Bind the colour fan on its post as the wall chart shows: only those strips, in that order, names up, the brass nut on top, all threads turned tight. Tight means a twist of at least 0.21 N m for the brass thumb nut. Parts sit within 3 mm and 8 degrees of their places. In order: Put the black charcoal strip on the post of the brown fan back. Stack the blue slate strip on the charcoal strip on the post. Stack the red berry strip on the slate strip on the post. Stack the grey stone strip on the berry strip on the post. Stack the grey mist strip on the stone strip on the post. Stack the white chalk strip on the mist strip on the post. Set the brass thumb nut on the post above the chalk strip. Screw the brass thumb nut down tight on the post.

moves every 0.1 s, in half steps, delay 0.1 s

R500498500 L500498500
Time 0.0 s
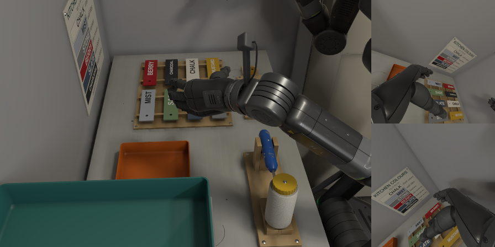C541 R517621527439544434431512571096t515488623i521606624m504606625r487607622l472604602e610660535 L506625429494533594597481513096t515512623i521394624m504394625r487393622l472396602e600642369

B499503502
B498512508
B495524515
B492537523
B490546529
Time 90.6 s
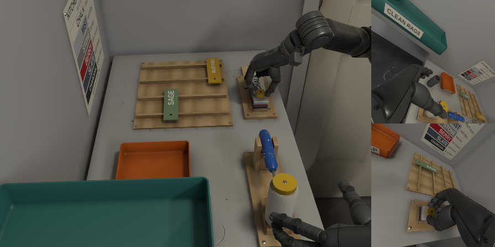C541 R549670476499600499413500548019t516530624i524565625m506564625r490542556l478541551e634653501 L545625345470533589591481538096t515512623i521394624m504394625r487393622l472396602e652642311

hold
hold
hold
R501498498
hold
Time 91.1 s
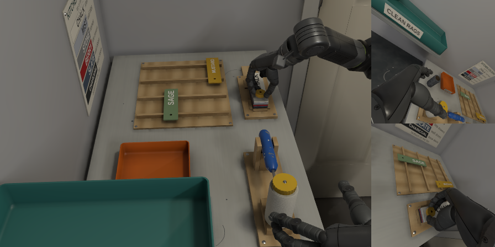C541 R549670476500600500425500566019t516530624i524565625m506564625r490542556l478541551e630656494 L545625345470533589591481538096t515512623i521394624m504394625r487393622l472396602e652642311

Rt501514496i498491498r500501500
R500500500
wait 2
Ri499492498
R501500498500498500500t501507498i500496499m500496499
R501500498500490500500t500499500i500501500m500501500
R501498498500474500500
R500496500500456500500t500498500i500502500m500502500
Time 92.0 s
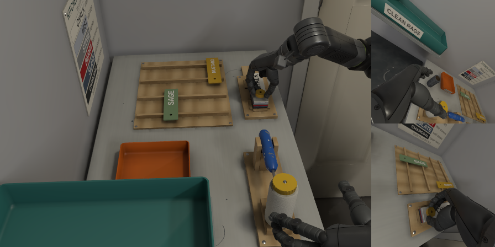C541 R549670476500600500422500563022t515528624i524566625m506565625r490542556l478541551e630656494 L545625345470533589591481538096t515512623i521394624m504394625r487393622l472396602e652642311

R500496500500424500500t500498500i500502500m500502500
R502494501500396500500t500497500i500503500m500503500
R502496501500380500500t500496500i500504500m500506500r500498503l501498502
R502496501500378500500r500498506l500498505
R499498502497378501500t500497501m501503500r500498506l500499504
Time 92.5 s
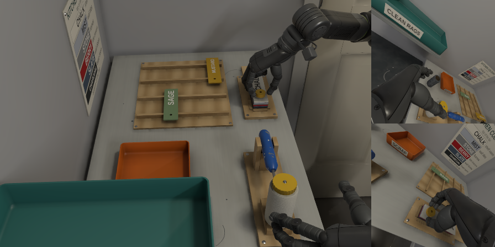C541 R549669476501600501400501492031t515525624i524570625m506570625r490541558l479540552e637643515 L545625345470533589591481538096t515512623i521394624m504394625r487393622l472396602e652642311

R497496501497378501500r500500503l500501504e459382596
R496496500497378501500r500500502l501500504
R496496500499380502500r500500502l501499504e420422542
R496496500499380502500r500500502
R498498499498380499500r500500502
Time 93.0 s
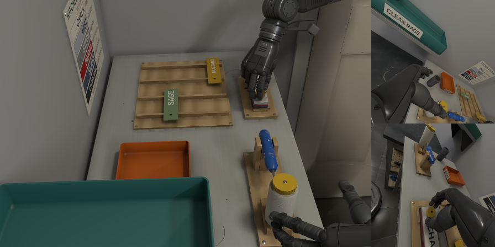C541 R549669476500600501454501411034t515522625i524571625m507572625r490540564l479539559e626617536 L545625346470533589591481538096t515512623i521394624m504394625r487393622l472396602e652642311

R498498499498386499500r500500502
R498498499500394500500e405480480
R498498499499406502500
R501498498500420500500
R501500498500442500500
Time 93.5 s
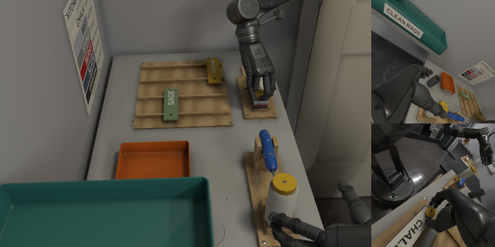C541 R548669476500600500541500409034t515522625i524571625m507572625r490540566l479539560e603611533 L545625345470534589591481538096t515512623i521394624m504394625r487393622l472396602e652642311

R501498498500468500500
R501498498
hold
hold
Rt500504500i500498500m500497500
Rt500507500i500495500m500495500
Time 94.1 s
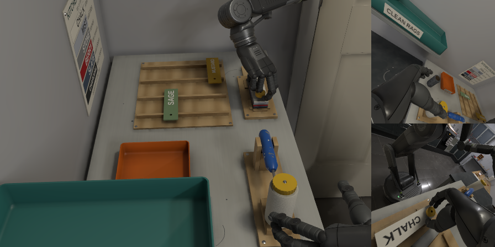C541 R548670476500600500558500419034t515522625i524571625m507572625r490540566l479539560e597614529 L545625346470533589591481538096t515512623i521394624m504394625r487393622l472396602e652642311

Ri500495500m500495500
Rt500506500i500495500m500495500
Ri500495500m500495500
Rt500506498i500498499m500498499
Rt501511497i499496499m499496498r500500497l500500498
Rt501515495i499495498m499495497l501500497
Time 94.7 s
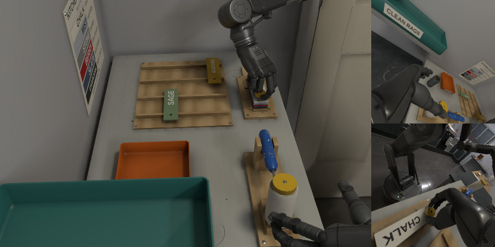C541 R548670476500600500558500418022t515529625i524565626m507566626r490540566l479539560e597614529 L545625346470533589591481538096t515512623i521394624m504394625r487393622l472396602e652642311

R503498499500504500500t501515495i499494498m500494497r500500497
R503498499500534500500t501516495i499492498m500492497r500500497l501501497
R504498497500570500500r500500497
R504496497500594500500t501516495r500500497l500500498e576488537
R504496497500602500500i499492498r500500497l500500498e595520525
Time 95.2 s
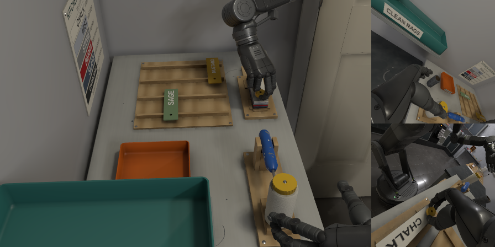C541 R548670476500600500539500408020t515530624i524565625m506565625r490540561l479540555e602611532 L545625345470533589591481538096t515512623i521394624m504394625r487393622l472396602e652642311

R503498499500606500500t502517495l500500498
R503498499500612500500
R502498496502614501500r500501498l500501498e603554488
R502498496502618501500e600580464
R502498496501618503500
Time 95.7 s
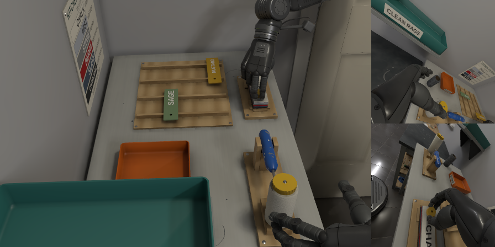C541 R549670476501600500452500412019t514530624i524564625m506566625r490540558l479540553e625617535 L545625345470533589591481538096t515512623i521394624m504394625r487393622l472396602e652642311

R501498498500622500500t504517495r499501499l500501499e564602425
R499498497500624500500
R500498496500624500500
R500498496502624501500m500491497r500502500
R498498495503626499500
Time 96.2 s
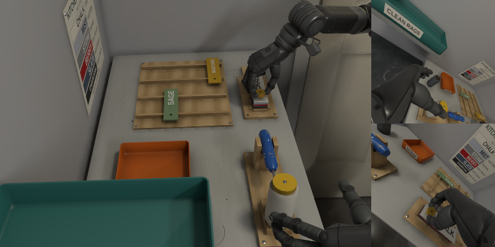C541 R549670476500600499400500494019t515531624i524564625m506566625r490541556l478541551e639641517 L545625346470533589591481538096t515512623i521394624m504394625r487393622l472396602e652642311

R498498495501620498500
R499498493501582498500
R501498494501538498500
R501498498
hold
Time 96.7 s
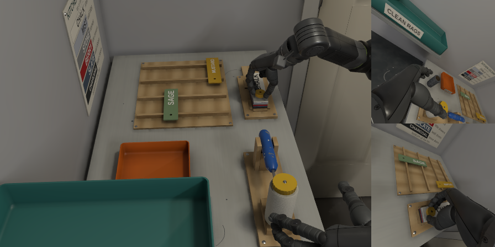C541 R549670476499600500425500566019t515531624i524565625m507566625r490543556l478541551e630657492 L545625345470533589591481538096t515512623i521394624m504394625r487393622l472396602e652642311

hold
R501498498500496500500t501509498i499495499m499495499
R501498498500490500500t500501500i500499500m500499500
R500496500500474500500t500499500i500501500m500501500
R500494500500456500500t500499500i500502500m501502500
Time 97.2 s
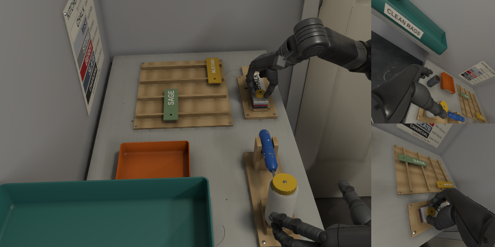C541 R549670476500600500424500565021t515530625i524565626m506566626r490543556l478541551e631656493 L545625345470533589591481538096t515512623i521394624m504394625r487393622l472396602e652642311

R500494500500424500500t500498500i500502500m500502500
R502496501500396500500i500503500m500503500
R501496503500380500500t500494500i500505500m500505500r500499502l500499502
R501498503500378500500r500498506l501498505
R500498500499378502500i499502500m500502500r500499504l500499504
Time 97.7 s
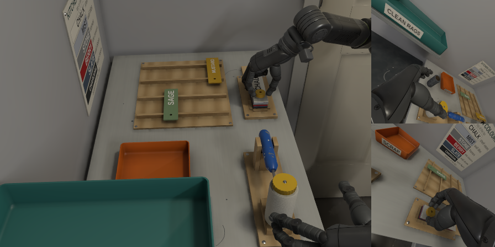C541 R549669476501600501400501503028t515526625i525569626m507570626r490543557l478541551e638644513 L545625345470533589591481538096t515512623i521394624m504394625r487393622l472396602e652642311

R500498500497378501500r500497504
R498496499497380501500r500498503l500500502e437396573
R496496500498382499500r500498503
R496498500498380499500r500500502e406444521
R496496500498378499500r500500502l500500502
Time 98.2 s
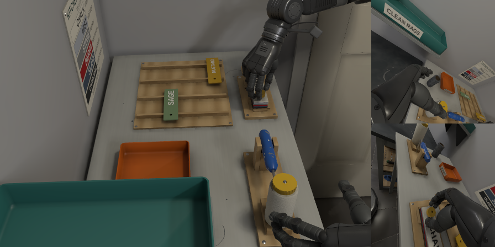C541 R549669476500600501445501416035t515522625i524571626m507572626r490539563l478540557e627619535 L545625346470533589591481538096t515512623i521394624m504394625r487393622l472396602e652642311

R498498499497384501500
R498498499499390502500r500501501
R501500498500404500500r500501501l501499502
R500498500500418500500l501499501
R501500498500444500500
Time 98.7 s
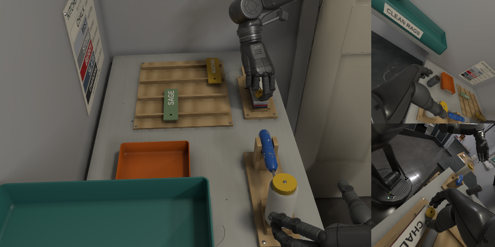C541 R548669476500600500535500406035t516522625i524571626m507572626r490540566l478539559e603611533 L545625346470534589591481538096t515512623i521394624m504394625r487393622l472396602e652642311

R501498498500472500500
hold
hold
hold
R501498498t499506500i500494500m499494500
hold
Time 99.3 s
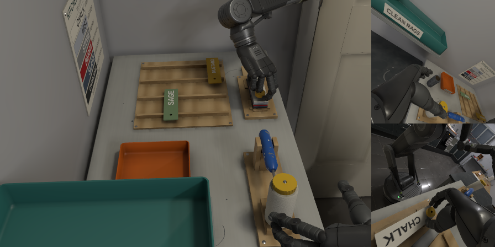C541 R548670476500600500558500418035t516522625i524571626m507572626r490540566l479539559e598614529 L545625346470533589591481538096t515512623i521394624m504394625r487393622l472396602e652642311

Rt500506500i500494500m500494500
Rt500506500m500494500
Rt500504499i500497499m500498499
Rt501509497i499495498m500496498r500500497l500501498
Rt501514496i499493498m500495497l501500497
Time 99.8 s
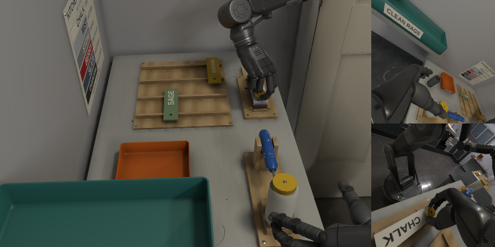C541 R548670476500600500558500418022t515528625i524565626m506565626r490540566l479539559e598614529 L545625345470533589591481538096t515512623i521394624m504394625r487393622l472396602e652642311

Rt501514496m500494497r500500497l501500497
R503498499500520500500t501515496i499492498m500493498r500500497l501500498
R503498499500558500500i499491498m500493498r500500497l500500498
R504498500500590500500r500500497l500500498e568472542
R504498500502602501500t503516495m499492497r500500497l500500498
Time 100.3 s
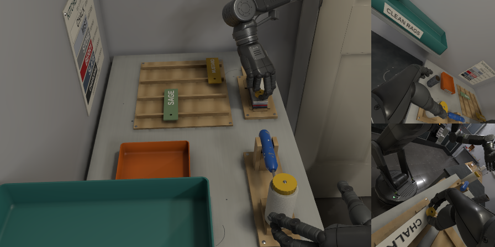C541 R548670476500600500537500407019t514530624i524564625m506565625r490540561l479539555e601612531 L545625345470533589591481538096t515512623i521394624m504394625r487393622l472396602e652642311

R505498498500606500500l500501498e595510525
R504498497500610500500t504516495r500501497l500501498
R504498497499614502500e607552494
R504498497502616501500e608596461
R504498497502618501500t504516495i498491497r499501499l500501499e596616437
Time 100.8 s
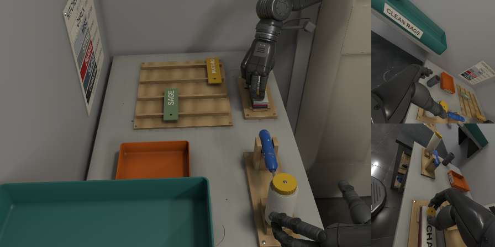C541 R549670476500600500449500414019t514530624i524564626m506565625r491541557l479540552e623614537 L545625346470533589591481538096t515512623i521394624m504394625r487393622l472396602e652642311

R501498498502622501500
R499500497502622501500e545608409
R499500497500624500500r500502499l500501499
R500498496500626500500
R500498496500626500500
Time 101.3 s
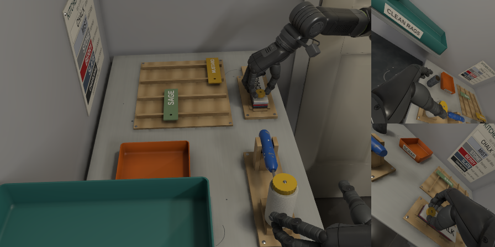C541 R549670476500600499400500498019t515531624i524564625m505565625r490542556l478542551e639641518 L545625345470533589591481538096t515512623i521394624m504394625r487393622l472396602e652642311

R500498496503626499500
R501498494501596498500
R501496494501552498500
hold
R501498498
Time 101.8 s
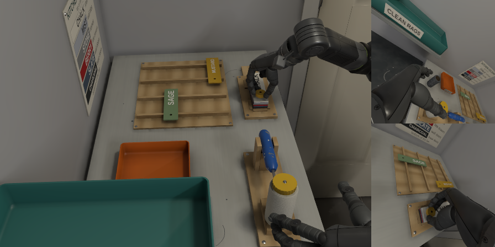C541 R549670476499600499426500567019t515530624i524564625m505564625r490543556l478542551e631657491 L545625345470533589591481538096t515512623i521394624m504394625r487393622l472396602e652642311

R501498498
Rt501511497i499493498m500495498
R501498498500496500500t500503499i500498499m500498499
R501498498500488500500t500499500i500501500m500501500
R501496498500472500500t500499500i500501500m500501500
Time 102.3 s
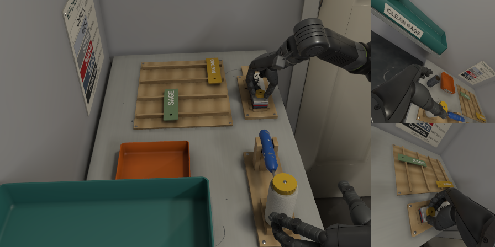C541 R549670476500600500425500566020t515530624i525565625m505565625r490543556l478542551e630657491 L545625345470533589591481538096t515512623i521394624m504394625r487393622l472396602e652642311

R500494500500452500500t500498500i500502500m500502500
R500494500500420500500t500498500i500502500m500502500e534454592
R502494501500394500500t500494500i500505500m500505500r500499502l500499501
R502496501500380500500i499504500m501504500r500498504l500498504
R501498503500376500500m501503500r500499503l501497504
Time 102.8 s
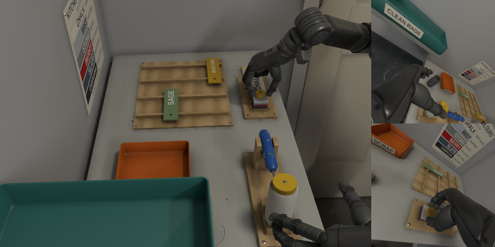C541 R549669476501600500401500512029t515525624i525570625m505570625r490542557l478541551e636649507 L545625345470533589591481538096t515512623i521394624m504394625r487393622l472396602e652642311

R499498502499376502500r500499506l501499505
R499498502497378501500e461388592
R497496501497380501500r500500504l500500503
R496496500498382499500r500500502e420426542
R496498500500380500500r500500502l500500502
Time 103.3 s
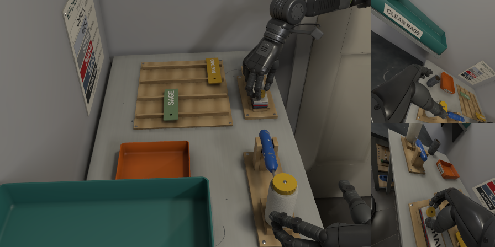C541 R549669476500600501439500421033t515523624i524571625m506571625r490541564l478540558e631623532 L545625346470533589591481538096t515512623i521394624m504394625r487393622l472396602e652642311

R496498498498378499500
R498498499497382501500l501500501
R498498499497390501500r500499501e401484478
R500498500500404500500
R500500500500422500500
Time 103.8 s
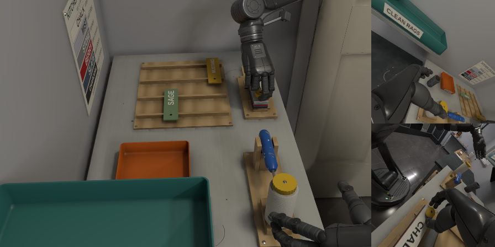C541 R548669476500600500531500405034t515523624i524571625m506571625r490540566l479539559e607613534 L545625346470534589591481538096t515512623i521394624m504394625r487393622l472396602e652642311

R501498498500450500500
hold
R503498499
hold
hold
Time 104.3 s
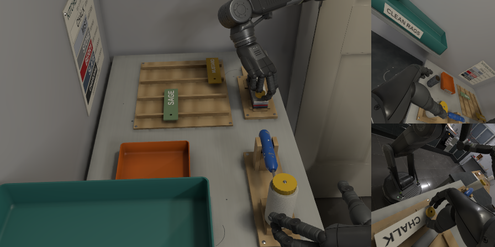C541 R548670476500600500557500418034t515523624i524571625m506571625r490540566l479539559e598615529 L545625345470533589591481538096t515512623i521394624m504394625r487393622l472396602e652642311

Rt500503500i500496500m500496500
Rt500504500i500495500m500495500
Rt500504500i500495500m500495500
Rt500504500i500495500m500495500
Rt499503500i500495500m500495500
Rt499503500i500499500
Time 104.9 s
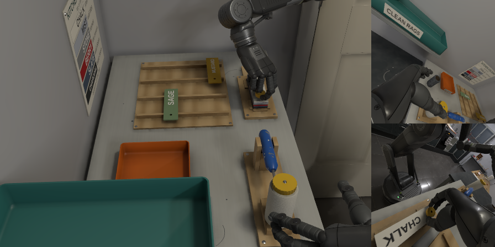C541 R548670476500600500557500418023t516527624i524565626m506565626r490540566l479539559e598615529 L545625345470533589591481538096t515512623i521394624m504394625r487393622l472396602e652642311

Rt500503499i500498499m500498499
Rt501510497i499495498m500496497r500500498l500500498
Rt501514496i499493498m500494497r500500497
Rt501511497m500495498r500500497l501500497
R501498498500510500500r500500497
R503498499500546500500r500500497l501500498
R503498499502584501500m500495498r500500497l500500498
